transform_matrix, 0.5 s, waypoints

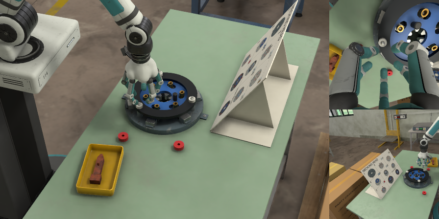R 455 46 931, 0 0 -100, 100 -2 0, 46, tips 0 -31 147, 35 -11 147, 18 25 147, -18 25 147, -35 -12 147. Base. Camera 963 -1196 2108, -24 69 -68, 95 31 -2
matrix: 0.021 1.000 0.002 0.455 1.000 -0.021 0.001 0.046 0.001 0.002 -1.000 0.931; gripper: 0.046; thumb: 0.000 -0.031 0.147; index: 0.035 -0.011 0.147; middle: 0.018 0.025 0.147; ring: -0.018 0.025 0.147; little: -0.035 -0.012 0.147
base: 0.000 0.000 0.000

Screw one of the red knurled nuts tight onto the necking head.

matrix: -0.761 0.649 0.000 0.430 0.649 0.761 0.003 -0.011 0.002 0.002 -1.000 0.927; gripper: 0.045; thumb: 0.000 -0.030 0.147; index: 0.029 -0.009 0.147; middle: 0.018 0.025 0.146; ring: -0.017 0.025 0.147; little: -0.029 -0.009 0.147
